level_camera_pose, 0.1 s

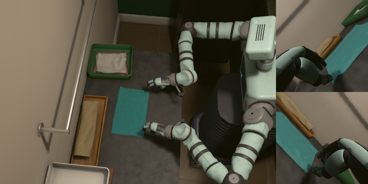R 98 1412 761, -45 89 3, -89 -45 5, 22, tips 13 22 104, 17 56 106, 3 57 105. L 74 1412 531, -44 89 13, 86 45 -25, 22, tips 13 -22 105, 17 -57 105, 3 -57 105. Base. Camera 1471, 1 89 46, 100 -2 0
R524853440455589503411455505022t500500500i500500500m500500500 L518853383456589513586545475022t500500500i500500500m500500500 B500500500

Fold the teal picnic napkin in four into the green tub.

R525850440457590502410457504023 L519851383458590513586544473022m500499500
